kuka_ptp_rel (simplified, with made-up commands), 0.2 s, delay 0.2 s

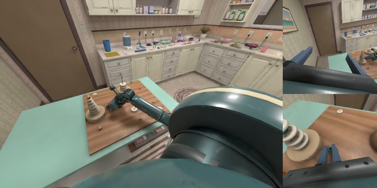R joints 17 27 -17 102 -143 60 -7, 565 -199 890, 68 34 -65, 46 -89 1, 14. L joints -3 58 69 136 -84 72 -14, 338 367 1315, 93 -35 -7, -35 -86 -38, 110. Torso joints 424. Base. Head -43 40. Camera 91 -58 1362, 56 -52 -64, -68 -73 0

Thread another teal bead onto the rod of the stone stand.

R: PTP_REL {A1 1.78, A2 1.08, A3 2.29, A4 1.39, A5 0.85, A6 3.60, A7 1.29}
R: GRIP(11.1)
